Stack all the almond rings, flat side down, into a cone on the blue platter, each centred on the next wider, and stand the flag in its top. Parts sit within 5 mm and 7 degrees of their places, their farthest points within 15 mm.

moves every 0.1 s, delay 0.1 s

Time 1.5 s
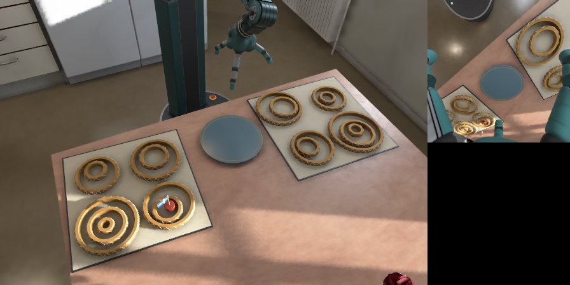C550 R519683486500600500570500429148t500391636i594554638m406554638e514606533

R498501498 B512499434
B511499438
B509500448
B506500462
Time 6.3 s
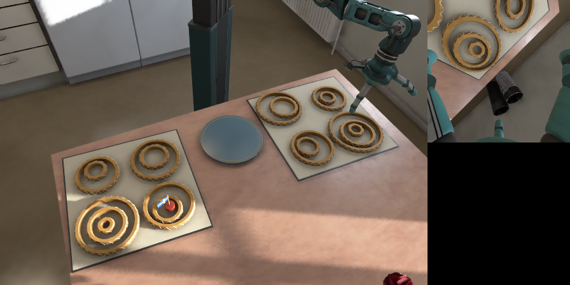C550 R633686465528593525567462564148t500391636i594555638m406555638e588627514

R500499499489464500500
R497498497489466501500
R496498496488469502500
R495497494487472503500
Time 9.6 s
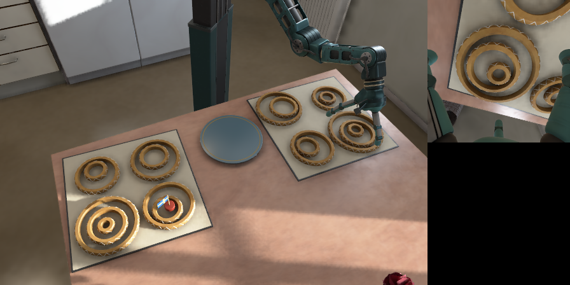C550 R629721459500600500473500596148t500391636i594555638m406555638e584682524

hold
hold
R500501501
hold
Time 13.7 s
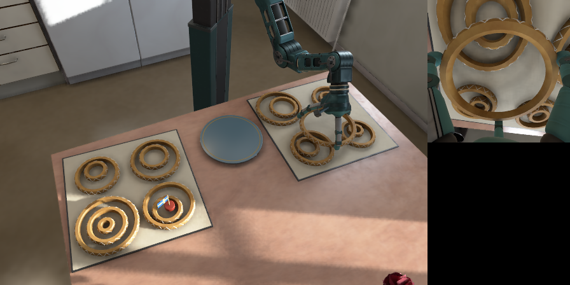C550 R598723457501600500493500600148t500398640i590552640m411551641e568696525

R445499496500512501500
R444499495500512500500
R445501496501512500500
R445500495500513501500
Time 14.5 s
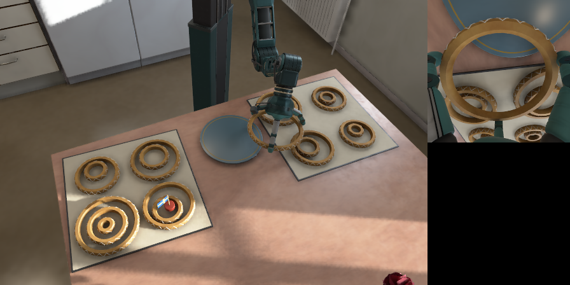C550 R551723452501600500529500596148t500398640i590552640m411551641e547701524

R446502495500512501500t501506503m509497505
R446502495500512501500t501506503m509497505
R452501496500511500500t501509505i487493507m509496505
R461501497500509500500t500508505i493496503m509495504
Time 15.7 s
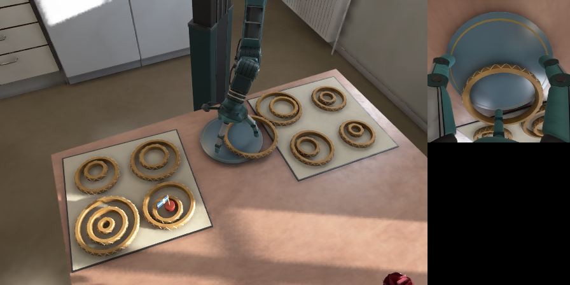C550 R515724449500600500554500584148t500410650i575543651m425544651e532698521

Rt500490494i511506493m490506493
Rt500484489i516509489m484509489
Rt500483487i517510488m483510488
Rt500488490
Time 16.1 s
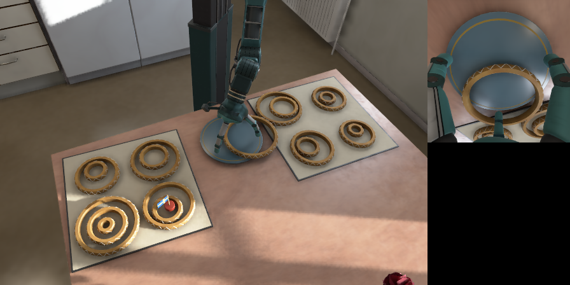C550 R515724449500600500554500584148t500404645i582547646m418547646e532698521

hold
hold
hold
hold
hold
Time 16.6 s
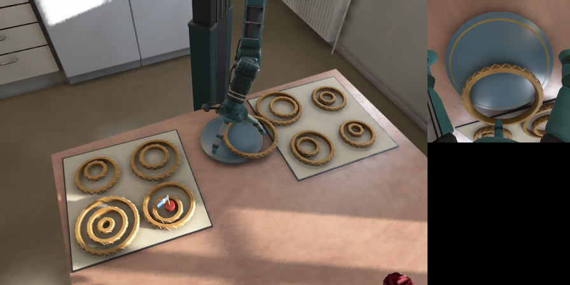C550 R515724449500600500554500584148t500391635i594554638m406554638e532698521

R503499500i500500499
R508497501500498500500
R519493502500496500500
R529491502500494500500
R534493502500493500500
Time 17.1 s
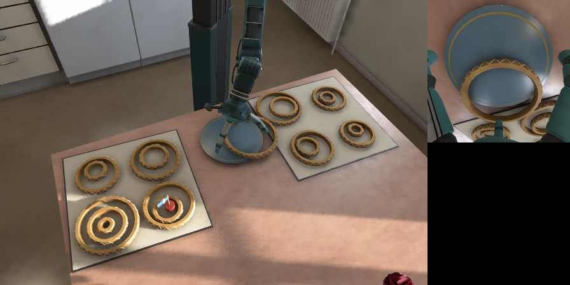C550 R519723449500600500552500586148t500391635i593554638m406554638e534699521

R533498503500493500500
R523501502500495500500
R511501501500497500500
R503500500
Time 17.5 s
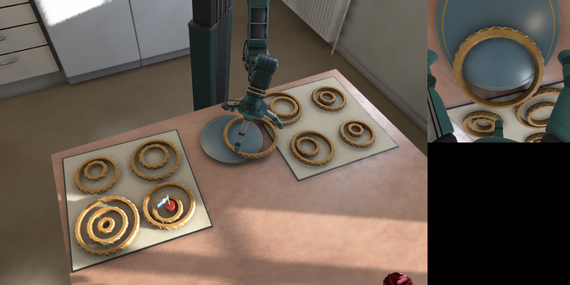C550 R532721450499600500544500590148t500391635i593554638m406554638e540700522

hold
hold
R501505500
R502512500
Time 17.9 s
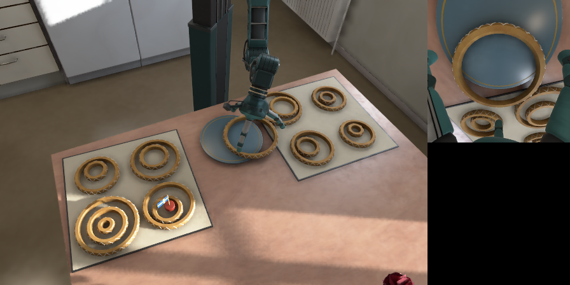C550 R532721450499600500543500590148t500391635i593554638m406554638e540700522

R502519500
R501521500
R500517500
R500510500500500499500
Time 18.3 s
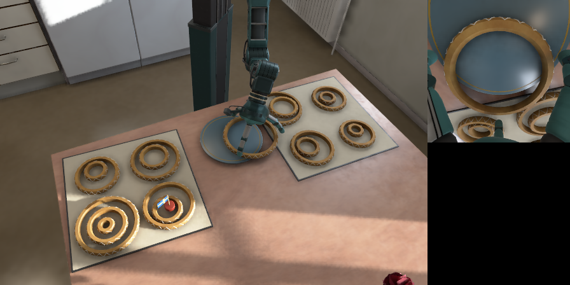C550 R533728450500600500543500590148t500391635i593554638m406554638e540702524

hold
R500501500500500500500
hold
hold
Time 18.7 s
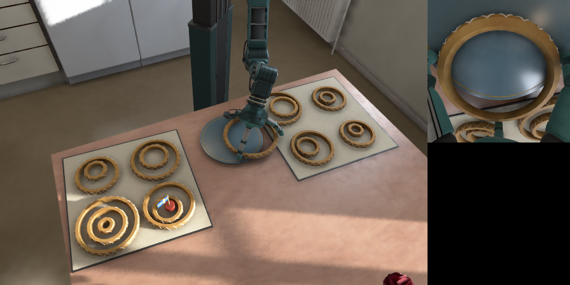C550 R533731450500600500543500590148t500391635i593554638m406554638e540702525

Rt500504503i497498502m502499501
Rt500506505i495497503m505497502
hold
Rt500499499i501500499m501500500
Rt500502501i496498503m502499502
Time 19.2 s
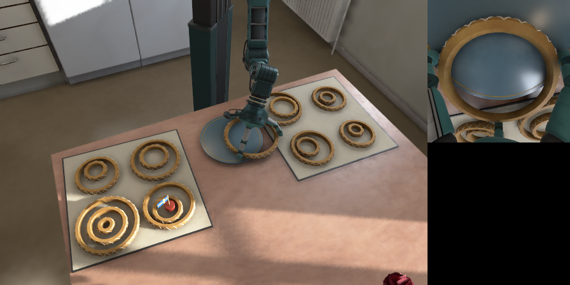C550 R533731450500600500543500590148t500394638i591552639m410552640e540702525

Rt500506503i492495506m506496505
Rt500509505i488493508m511494507
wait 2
R500498500
R499494500m509495506
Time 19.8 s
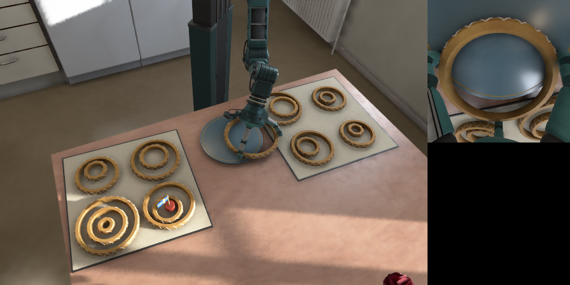C550 R533731450500600500543500590148t500396639i590552641m411552641e540702525

R497485500499501500500
R492478500500502500500
R477480499500505500500
R464487497500507500500
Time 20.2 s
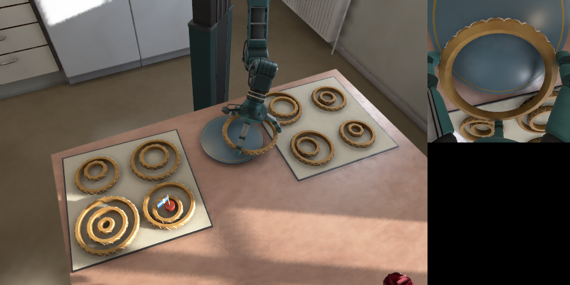C550 R531724450500600500545500590148t500396639i589551641m411551641e540701523

R462497497500508500500
R468502497500507500500
R481505499500504500500
R492503500
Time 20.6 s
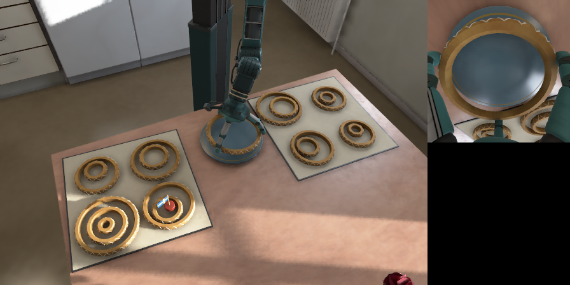C550 R516723449501600500554499584148t500396639i589551641m411551641e533698521

Rt500507504i490493506m507496504
R499500501
Ri491493506
hold
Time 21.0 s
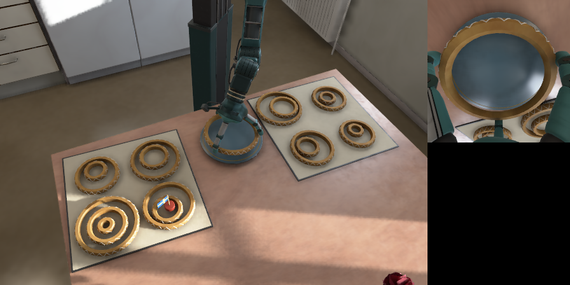C550 R515724449500600500554500584148t500397639i588551641m411551641e532698521

R501501500i491493506
R502507501i491493506
R502514503i491493506
R501516503i491493506
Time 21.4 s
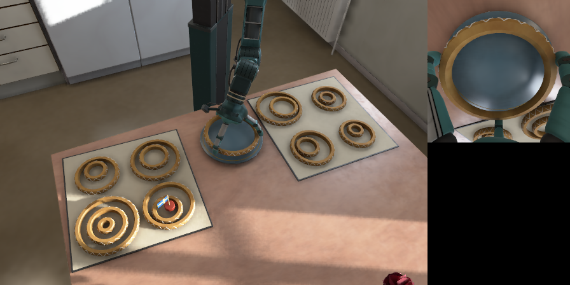C550 R515726449500600500554500584148t500397639i588551641m411551641e532699521

R501512501i492493505
R500506500t501507504i492493505
R500502500t501507504i492493505
Rt501507504i492493506m507495505
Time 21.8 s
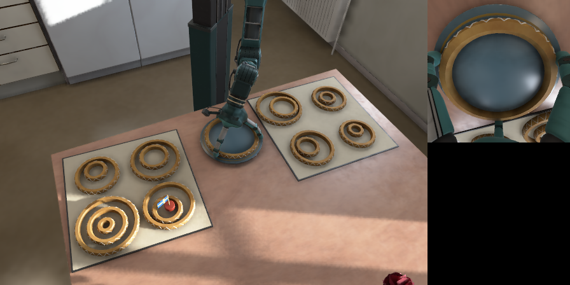C550 R515730450501600500554500584148t500397639i589551641m411551641e533701524

Ri492493506m507495505
Rt500505503i494495505m505496504
Rt500502501i498498502m502499502
Rt500499500i500500499m499500500
Rt500498498i501501499m499501499
Rt500498498i502501499m498501499
Rt500498497i503502498m498501498
Rt500498498m498501499
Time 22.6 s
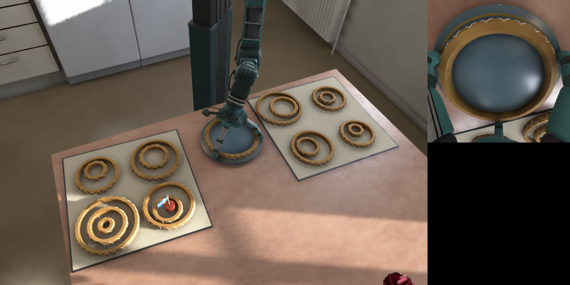C550 R515731450500600500554500584148t500395638i591553640m408553640e533701524

Ri502501499
Rt500499499i502501499m498501499
R500497500t500499499
R501493500i501501499m499501499
R503483500t500499500
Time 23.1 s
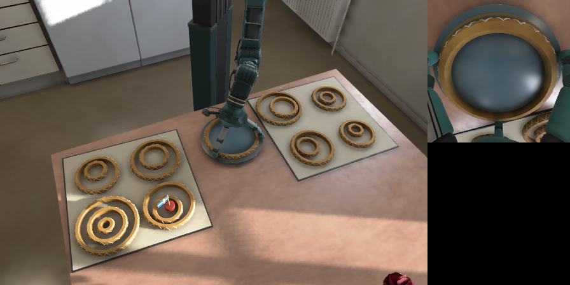C550 R515730450500600500554500584148t500393636i594554638m406554638e533701524

R507476501500498500500
R521473503500495500500
R535473505500492500500
R545475506500490500500
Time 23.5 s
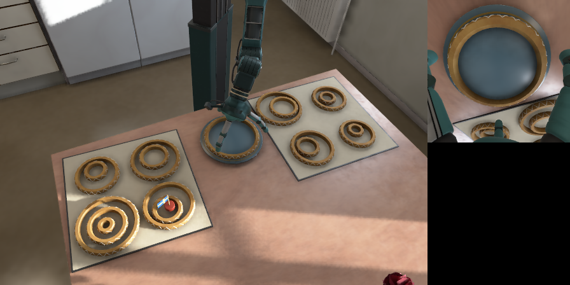C550 R519721450500600500551500586148t500392635i595555637m406555638e534699521

R549476507500489500500
R549475507501489500500
R548473507501489500500
R547474507500489500500
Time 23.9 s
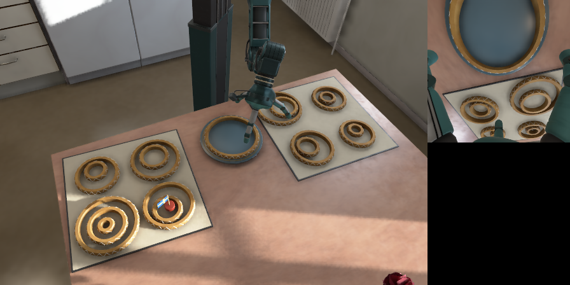C550 R542709454500600500536500593148t500392635i595555637m406555638e546696518

R545476507500490500500
R539483506501491500500
R531490504501492499500
R520497503500495499500
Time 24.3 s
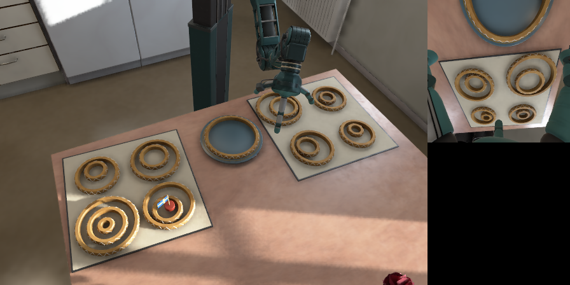C550 R558701456499600500523501597148t500392635i595555637m406555638e553693516

R510499501
hold
hold
hold
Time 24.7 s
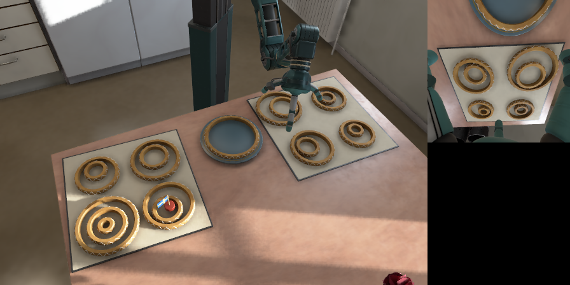C550 R564700457500600500519500598148t500392635i595555637m406555638e556692516

B500500502
B498500510
B496500521
R500500501500499500500 B494500534
R501500502 B492500545
